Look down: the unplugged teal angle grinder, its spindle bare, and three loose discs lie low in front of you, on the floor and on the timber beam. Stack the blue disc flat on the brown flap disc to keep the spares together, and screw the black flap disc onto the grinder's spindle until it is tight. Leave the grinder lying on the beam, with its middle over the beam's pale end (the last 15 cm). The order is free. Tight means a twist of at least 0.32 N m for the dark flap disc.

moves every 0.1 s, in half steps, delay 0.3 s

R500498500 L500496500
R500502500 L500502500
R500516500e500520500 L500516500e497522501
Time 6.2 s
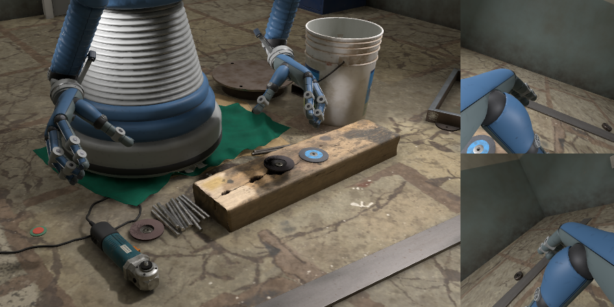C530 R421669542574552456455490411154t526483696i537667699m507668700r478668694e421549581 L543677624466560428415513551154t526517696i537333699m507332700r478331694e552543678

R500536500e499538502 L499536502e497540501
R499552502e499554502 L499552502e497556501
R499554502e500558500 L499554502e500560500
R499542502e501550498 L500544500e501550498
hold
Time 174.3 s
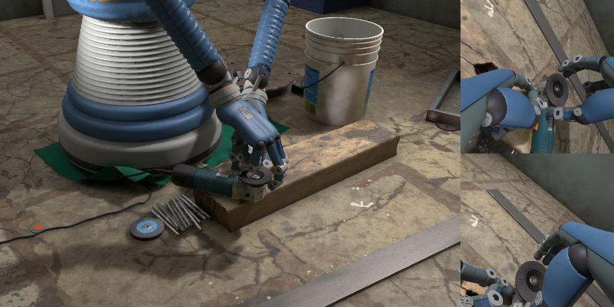C530 R519701573500600500577500436118t527502698i542646700m511646700r481565598e432544578 L502704599433526430436432536000t555376651i551324693m510435603r482440595e541587730

R502496501500432500500 Li500498499
R502496501501404498500 L496494501i500499499
R499496502501390498500 Li499500500
R496496501501388498500
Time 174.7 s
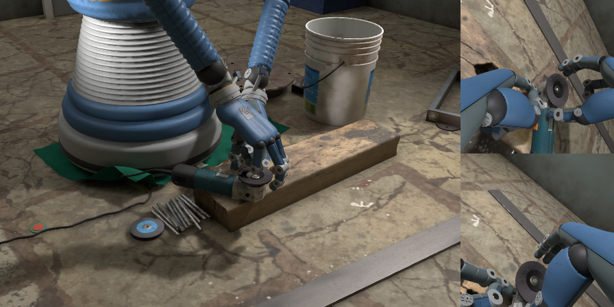C530 R519701573500600500581500442120t526502698i542647700m511647700r481565606e430544577 L502704599433526430436432535000t555376651i551324693m510435603r482440595e541587730

R491498497500392500500
R487498494500404500500e454582525 Li500501500
R486498491501420498500e477578543
R487500494501432496500e503570560
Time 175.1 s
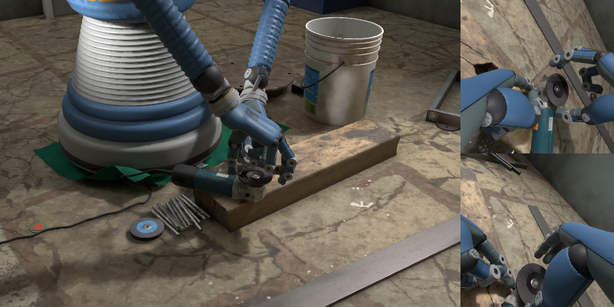C530 R521700574500600500600500494119t526502698i542647700m511647700r482565606e423547573 L502704599433526430436432536000t555376651i550323693m510435603r482440595e541587730

R491498497501442496500
R494498500501458496500
hold
hold
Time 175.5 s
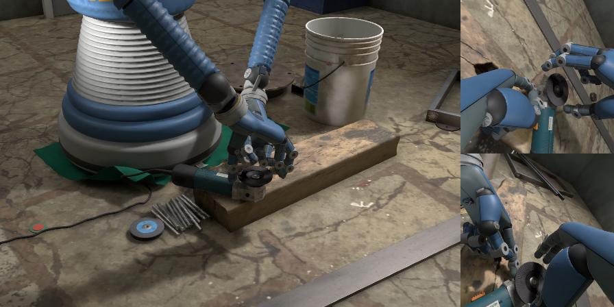C530 R520701573499600500593501537119t526502698i542647700m511647700r482565606e421557580 L502704599433526430436432536000t555376651i550324693m510435603r482440595e541587730

hold
hold
Rt500502500i500497500m500497500
Rt500511500i500489500m500489500 Li501500500
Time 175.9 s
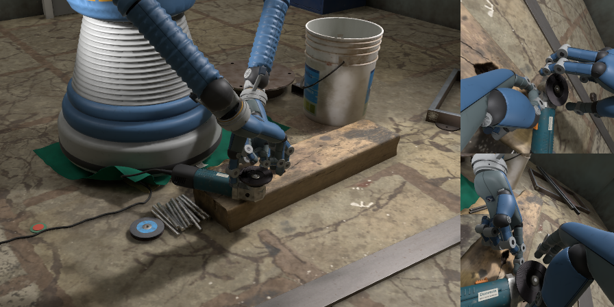C530 R519701573500600500586499550119t526502698i542647700m511647700r482565606e424560584 L502704599433526430436432536000t555376651i550324693m510435603r482440595e541587730

Ri500489500m500488500
Rt500510500i500489500m500488500
Rt500510500i500490500m500495500
Rt500497500i500495500m500494500 Li500500501
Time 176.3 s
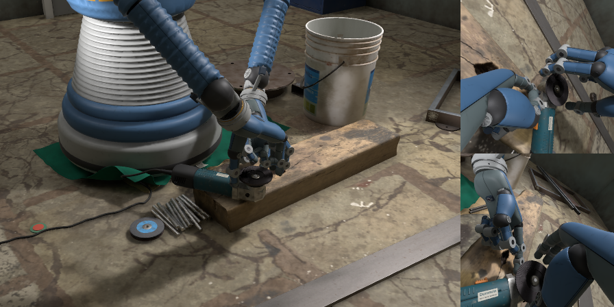C530 R519701573500600500586500550101t526511698i542638700m511637700r482565606e424560584 L502704599433526430436432536000t555376651i550324693m510435603r482440595e541587730

Rt500502500i499499500m500497499
Rt501513500i499495500m500493499r500500496
Rt502526498i499490499m500490497r500500495 Li501499499
Rt502528498i499488499m500488497r500500495 Li500500499
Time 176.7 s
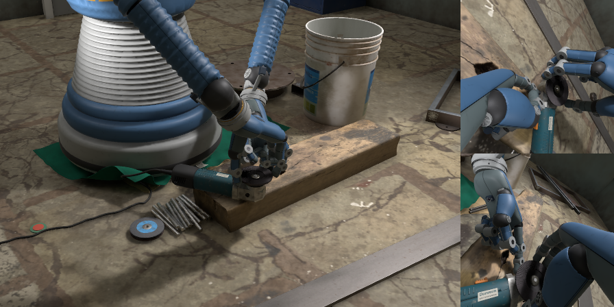C530 R520701573500600500586500550095t526511698i542633700m511632700r482565606e424560584 L502704599433526430436432536000t555376651i550324694m510435603r482440595e541587730

R499494504t501529497i499486499m500485497r500500495 Li501499499
R500494506i499485499r500500495 L496492492
R499494508r500501496 L492488485
Rr500501496
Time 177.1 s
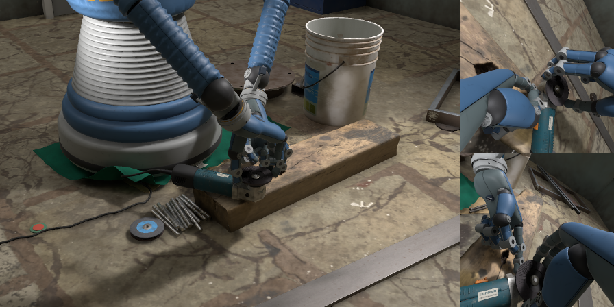C530 R519701573500600500586500550092t527514698i542632700m511632699r482565600e424560584 L502704599433526430436432536000t555376651i550324693m510435603r482440595e541587730

Rt502529498r500501496 Li500501500
Ri499487499r500501496 L494490492
R500494506 L494490494
R500494506500510500500r500502497
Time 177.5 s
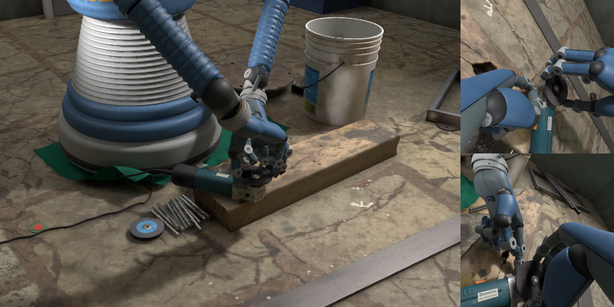C530 R519701573500600500587500550092t526513698i542631700m511631699r482566595e424560584 L502703597433526430436432535000t555376651i550324693m510435603r482440595e540588730

R500494506500522500500
R500494506500532500500
R500494506501536498500 Li502499500
R498494506501528498500
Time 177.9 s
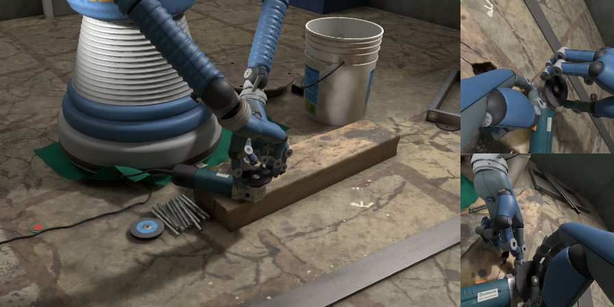C530 R520701573500600500588501547092t525513698i542631700m511631699r482568590e423559583 L502704597434527430436432535000t555376651i549325693m510435603r482440595e540588730

hold
Li502498500
hold
hold
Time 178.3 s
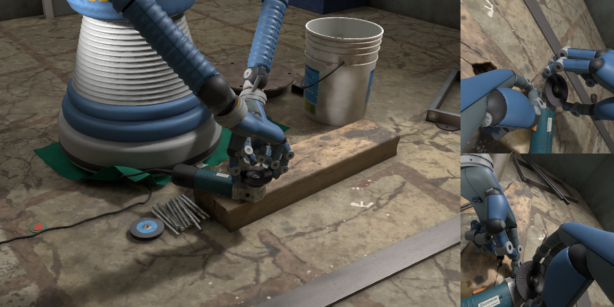C530 R520701573500600499594500533092t525513698i542631700m511631699r482569590e420555577 L502704597434527430435432534000t555376651i550326694m510435603r482440595e539588730

Rt505529498 Li502498499
R500494506502502501500 Li502497499
R500494506502510501500
R500494506500520500500 Li502497499
R498494506501528498500
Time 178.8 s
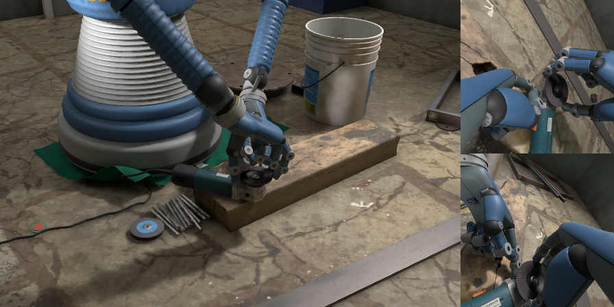C530 R519701573500600499595500532092t525513698i542631700m511631699r482569590e419555576 L502704597434527430436432534000t555376651i550325694m510435603r482440595e539588730

R498494506501530498500
R498494506501524498500 Li501498498
hold
hold
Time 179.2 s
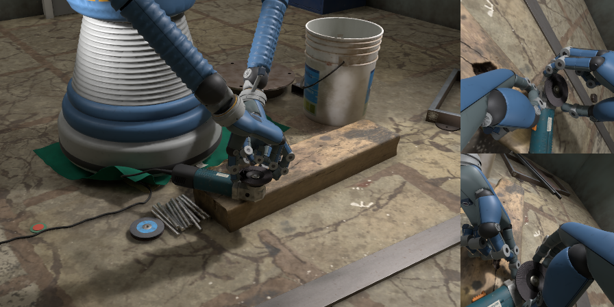C530 R519701573500600499597501523092t525513698i542631700m511631699r482569590e419553574 L502704597434527430436432534000t555376651i550324694m510435603r482440595e540588730

hold
Li502500500
hold
Rt505530498
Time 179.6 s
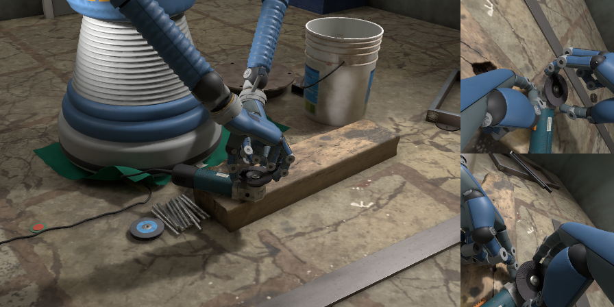C530 R519701573500600499599500514092t525513698i542631700m511631699r482569590e419551573 L502704597434527430436431535000t555376651i550323692m510435603r482440595e540588730

R500494506503508499500 Li501501501
R500494506503518499500
R500494506503528499500
R500494506500532500500 Li501501500
R500494506500534500500
R500494506500532500500
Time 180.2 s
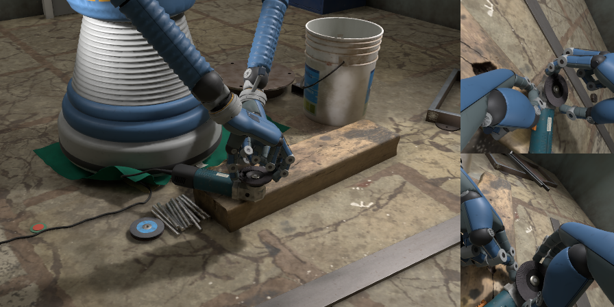C530 R519701573500600500600500506092t526513698i542631700m511631699r482569590e420550573 L502704597434527430436431534000t555376651i550324693m510435603r482440595e540588730

R500494506500524500500 Li502501501
hold
Li502502501
hold
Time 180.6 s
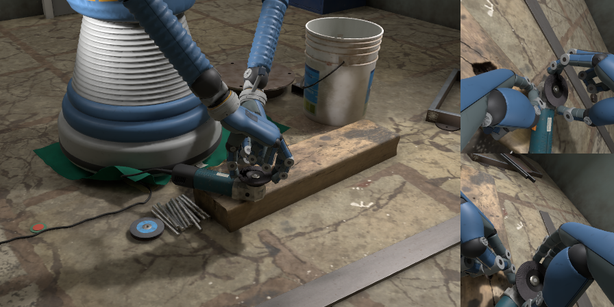C530 R519701573500600500599500490092t526513698i542631700m511631699r482569590e423546573 L502704597434527430436431534000t555376651i550324693m510435603r482440595e540588730

hold
hold
R501494504501510498500
R501494504501520498500
R501494504501528498500
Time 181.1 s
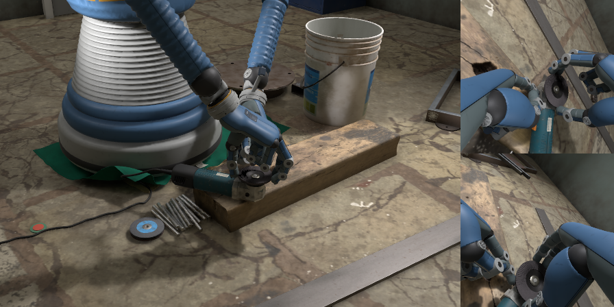C530 R519701573499600500599501489092t526513698i542631700m511631699r482569590e424545573 L502704597434527430436431534000t555376651i550324693m510435603r482440595e540588730

R501494504501532498500
R501494504500534500500
R499494504500532500500
R501494504500524500500 Li501502500
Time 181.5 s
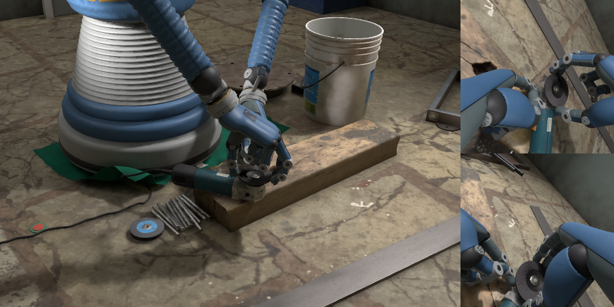C530 R519701573500600500597500477092t526513698i542631700m511631699r482569590e426544573 L502704597434527430436431534000t555376651i550324693m510435603r482440595e540588730

Rt506529498i498487499m499486498
hold
hold
hold
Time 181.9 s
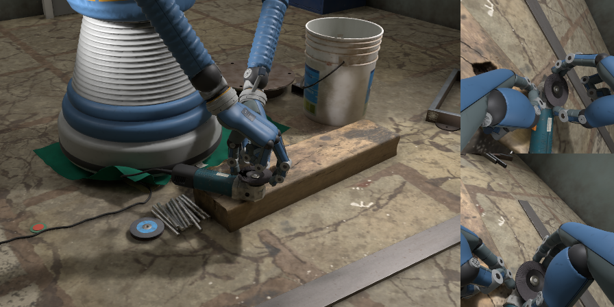C530 R519701573500600500593500464092t525513698i542631700m511631699r482569590e429543575 L502704597434527430436431534000t555376651i550324693m510435603r482440595e540588730

R501494504500510500500
R501494504500516500500
R501494504500522500500
R501494504502524501500
hold
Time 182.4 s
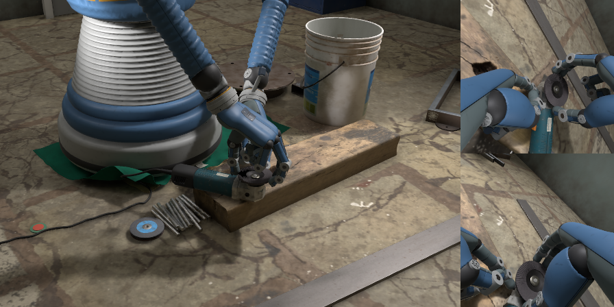C530 R519701573500600500593500463092t525513698i541631700m510631700r482569590e429542575 L502704597434527430436431534000t555376651i550324693m510435603r482440595e540588730

Li501502501
Rt508530498
hold
hold
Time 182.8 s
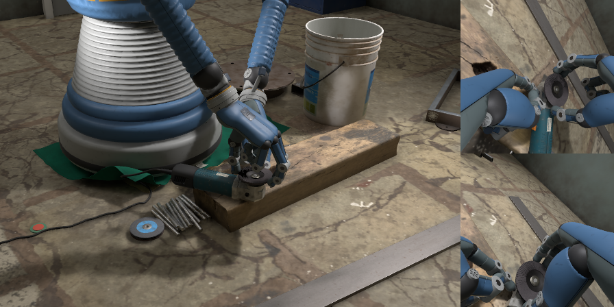C530 R519701573500600500589500454092t525513698i541631700m510631700r482569590e431542576 L502704597434527430436431534000t555376651i550324693m510435603r482440595e540588730

R501496504500508500500 L495488496496504499500
R501496504500512500500 L499486497498506499500i501503502
R501496504502516501500 L501486498498508499500
R501496504502516501500 L503488499498508499500
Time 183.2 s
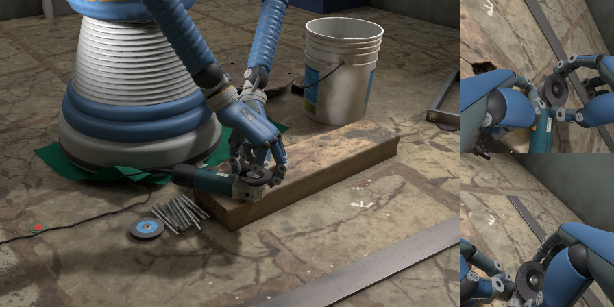C530 R519701573500600499588500453092t525513698i541631700m510631700r482569590e431542576 L502704597434527430436431535000t555376651i550324693m510435603r482440595e540588730

R501496504502516501500 L503488499498510499500i502502501
R501496504502516501500 L503488499i502501500
L500490500498508499500
L498490499i503501500
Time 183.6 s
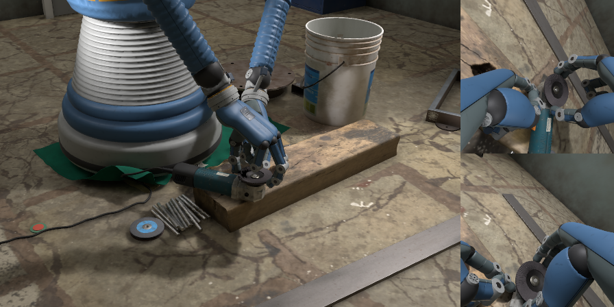C530 R519701573500600499585500447092t525513698i541631700m510631700r482569590e432542577 L503703597432526432437431537000t555376651i550324694m510435603r482440595e543586727

Li502503500
hold
hold
hold
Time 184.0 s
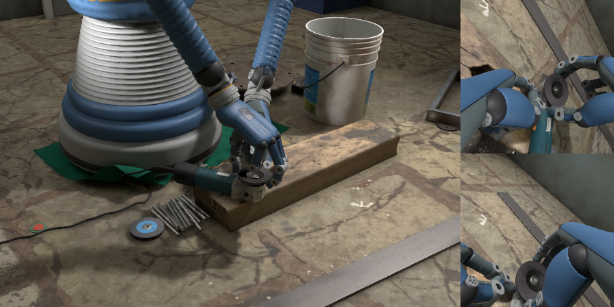C530 R519701572500600499583500444092t525513698i541631700m510631700r482569590e433542578 L503703598430526433438431538000t555376651i550324693m510435603r482440595e545584725

R502496507502508501500 L494490498498504499500
R500496506502512501500 L494490498498506499500i501503501
R500496506502514501500 L496490499496508499500
R500496506502516501500 L500492500498510499500
R502496507502516501500 L502492501498510499500i501503502
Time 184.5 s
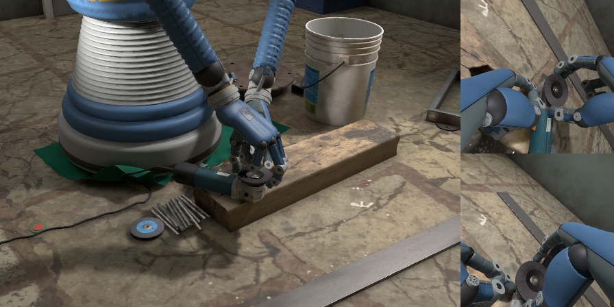C530 R519701572500600499583500444092t525513698i541631700m510631700r482569590e433542578 L503703598430526434438431538000t555376651i550325693m510435603r482440595e546583724

R502496507502518501500 L504492499498512499500
R502496507502518501500 L504492501498512499500
R502496507502518501500 L504492499498512499500i501502501
R500496506502518501500 L504492499498510499500
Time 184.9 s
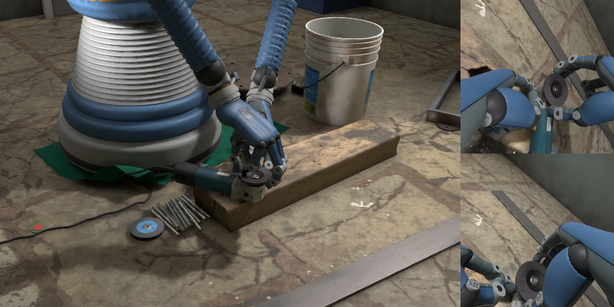C530 R519701572500600499579499438092t525513698i541631700m510631699r482569590e434542579 L504703598428526436440431540000t555376651i550325694m510435603r482440595e548580720

R502496507504516501500 L504492499498510499500
Rt510530498
Li501502500
R502496507502506501500
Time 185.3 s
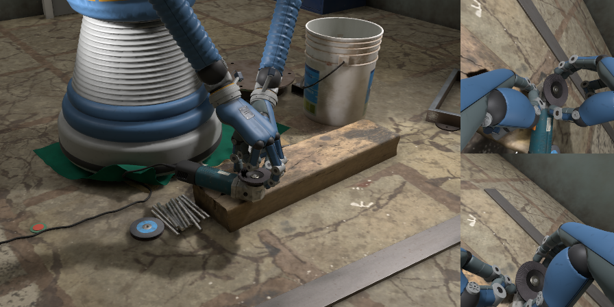C530 R519701572500600499574499433092t524513698i541631700m510631699r482569590e435543580 L505703599425526439441432543000t555376651i550325694m510435603r482440595e550577715

hold
hold
hold
R503496505504502499500
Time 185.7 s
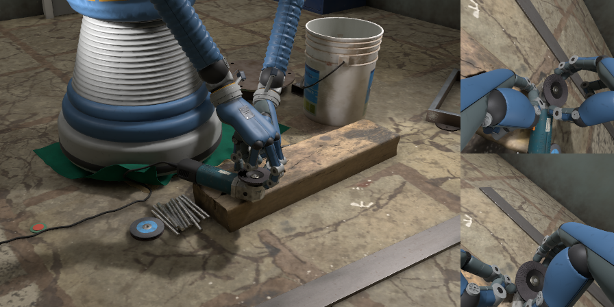C530 R519701573500600499573499431092t525513698i542631700m510631700r482569590e435543580 L506703599424526440442432544000t555376651i550325693m510435603r482440595e551576714

R503496505504500499500
hold
L496494501i502501501
R501496504 L501496509
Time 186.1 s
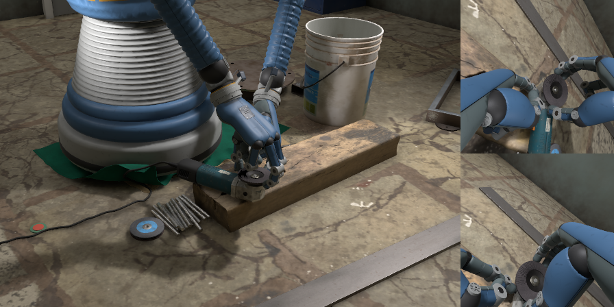C530 R519701572500600499573499432092t525513698i541631700m510631699r482569590e435543580 L506703599424526441442432544000t555376651i550325693m510435603r482440595e551576713

R499496502t507523499i499490499m500490499 L509500518
Rt502508500i500497500m500497500 L509500518
Rt498499500i500501500m500501500 Li501501500
R499494502500502500500t496497500i500501500m500502500
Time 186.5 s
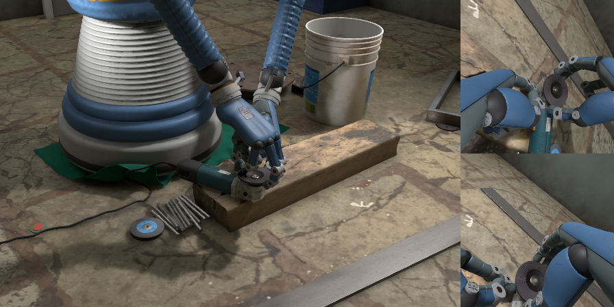C530 R519701572500600500573500432092t528514698i541632700m510631700r482569590e435543580 L506703600424527441442432544000t555376651i551325694m510435603r482440595e551576714

Rt498496500i500502500m500503500 Li500499499
Rt499496500i500503500m500503500 L499496502500502500500
Rt500491500i500513500m500513500r500497507 Li499499499
Rt500494500i500511500m501511500r500498508
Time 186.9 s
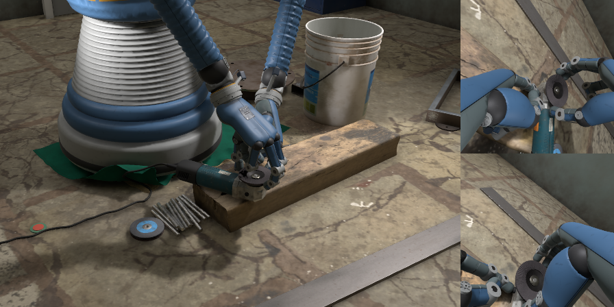C530 R519701573500600500573500431099t526510698i542635700m510634700r482569590e435543580 L507703601424526441442432545000t555376651i551326694m510435603r482440595e552576714

Rt501497500r500499510 L498496499i499499500
Ri500501500r500499509
R498492499t501496500i500504500m500505500r500498507 L499496502
R498476499r500499504 L509494516
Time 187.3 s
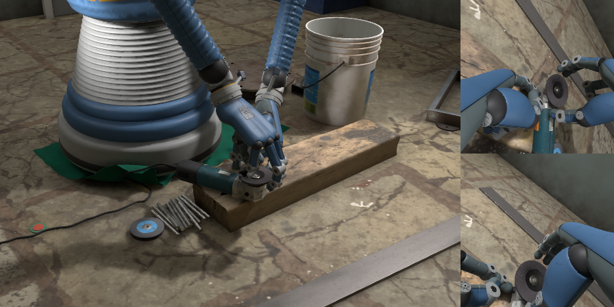C530 R519701573500600500572500431116t526504698i542646700m511645700r482566599e435543580 L507703601423526441442432545000t555376651i550325693m510435603r482440595e552575713

R498454499r500500502 L520492534e514494521
R496432499r500500501e496450467 L532486551e527486534
R488420498499500497500 L541480560e534480543
R465414491494500492500 L547464562
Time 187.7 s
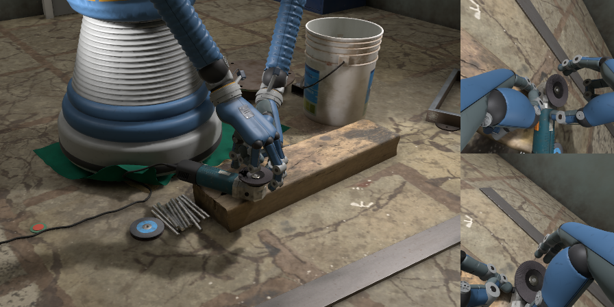C530 R519699573500600500572500431124t527500698i542650700m511650700r482565606e435541579 L508703603423526441442432545000t555376651i550324693m510435603r482440595e553575714

R439414486488500485500 L549446561
R416414480484500478500 L552428559
R401412480482500473500 L554416558
R394414477480500470500 L555410556e567426558
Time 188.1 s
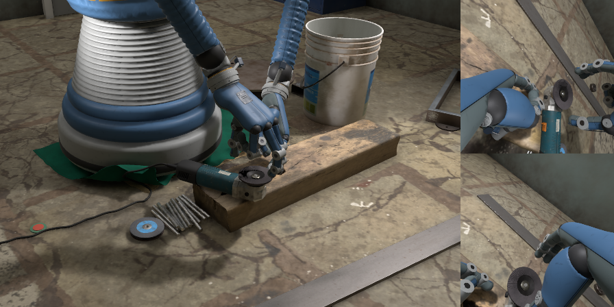C530 R516687572504600496572495431125t527500698i542650700m511650700r482565606e431531571 L515700611424526441442432545000t555376651i550324693m510435603r482440595e559571723

R392414477481500468500 L553408556e563424557
R391418479481500468500 L552408553e559424551
R398422479480500470500 L549412550e553424543
R411432481483500475500 L542424544
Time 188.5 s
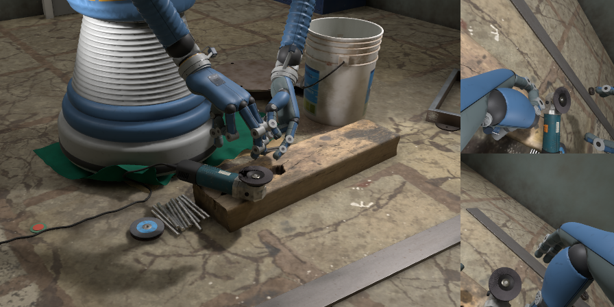C530 R502673568519597485570476433125t527499698i542650700m511650700r482565606e417527560 L523688620424527441441432544000t555376651i550324693m510435603r482440595e569561735

R431446485487500481500e435498472 L533438534
R454466491 L520460523
R475482494496500494500
hold
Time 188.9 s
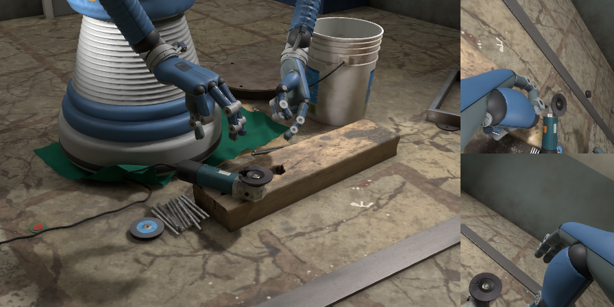C530 R489662564533591476566460436125t527499698i542650700m511650700r482565606e405526553 L531676627424527441441432544000t555376651i550324693m510435603r482440595e577550743

hold
hold
hold
hold
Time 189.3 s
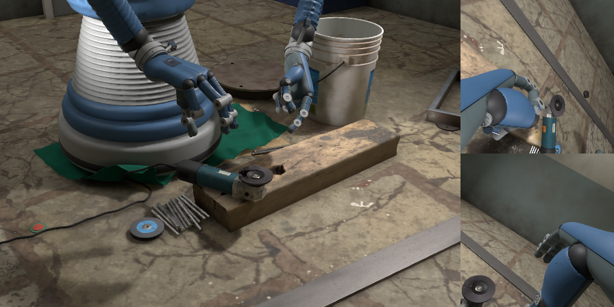C530 R486660563535590474565457437125t527499698i542650700m511650700r482565606e402527552 L532673628423526441442432545000t555376651i550324693m510435603r482440595e578548744

hold
L498496499
hold
hold
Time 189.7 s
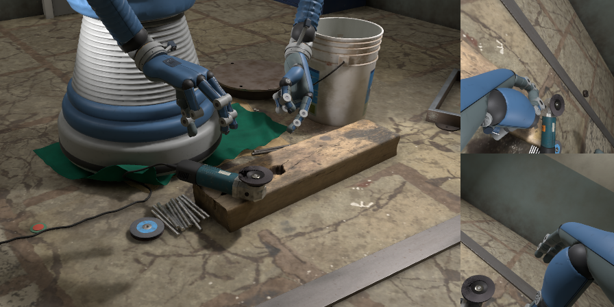C530 R486660563535590474565457437125t527499698i542650700m511650700r482565606e401527552 L532673628423526441443432545000t555376651i550324693m510435603r482440595e578548743

hold
hold
hold
hold
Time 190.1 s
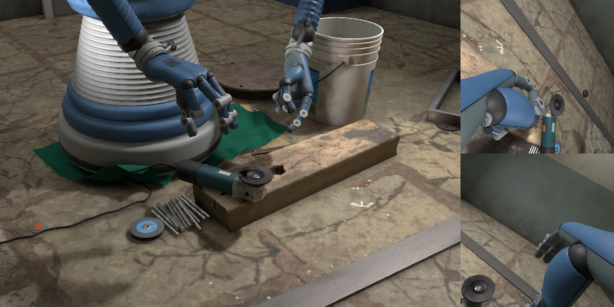C530 R486660563535590474565457437125t527499698i542650700m511650700r482565606e401527552 L532673628423526441443432545000t555376651i550324693m510435603r482440595e578548743

hold
hold
hold
hold
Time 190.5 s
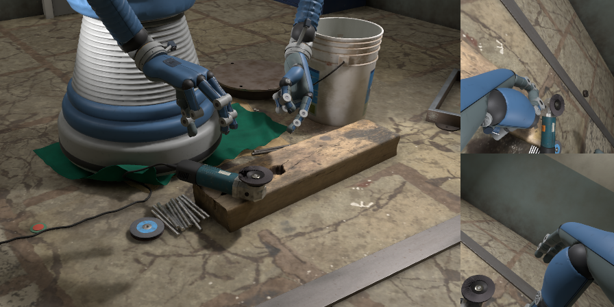C530 R486660563535590474565457437125t527499698i542650700m511650700r482565606e401527552 L532673628423526441443432545000t555376651i550324693m510435603r482440595e578548743

done
